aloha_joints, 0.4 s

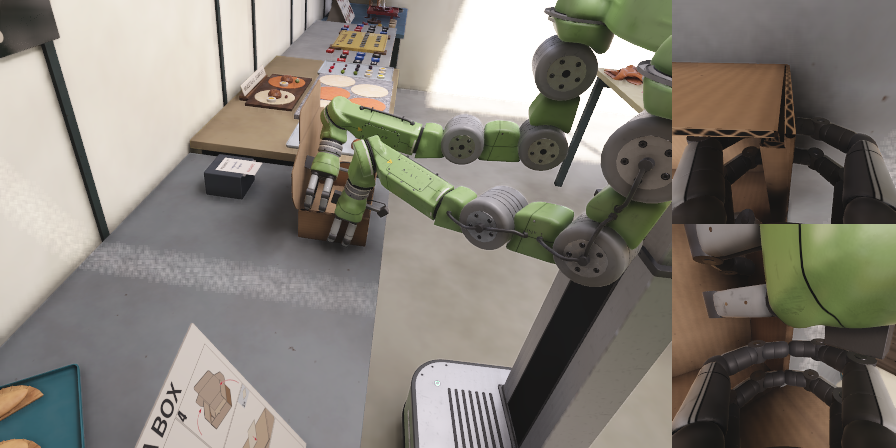R joints 11 -4 74 28 78 -116 -58, 570 -135 81, 15 61 -78, -5 79 61, 0, tips 19 -2 126, 18 11 128, -18 6 130, -18 -6 130. L joints -41 5 60 31 25 -103 -21, 505 -130 12, 22 -4 -97, 7 100 -2, 8, tips 18 11 128, 18 -13 128, -18 -13 128, -18 11 128. Torso joints 659. Base. Camera 471 764 697, 4 -81 -58, -99 -9 7
[-0.709, 0.082, 1.050, 0.546, 0.444, -1.793, -0.372, 0.06, 0.018, 0.011, 0.128, 0.018, -0.013, 0.128, -0.018, -0.013, 0.128, -0.018, 0.011, 0.128, 0.197, -0.073, 1.283, 0.489, 1.355, -2.024, -1.020, 0.00, 0.019, -0.002, 0.126, 0.018, 0.011, 0.128, -0.018, 0.006, 0.130, -0.018, -0.006, 0.130, 0.659, 0.000, 0.000, 0.000]

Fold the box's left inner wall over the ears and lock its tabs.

[-0.706, 0.093, 1.044, 0.541, 0.447, -1.792, -0.377, 0.06, 0.018, 0.011, 0.128, 0.018, -0.012, 0.127, -0.018, -0.012, 0.128, -0.018, 0.011, 0.128, 0.193, -0.076, 1.219, 0.501, 1.316, -1.969, -1.080, 0.00, 0.019, -0.004, 0.129, 0.018, 0.000, 0.128, -0.018, 0.000, 0.128, -0.018, 0.000, 0.127, 0.658, 0.000, 0.000, 0.000]
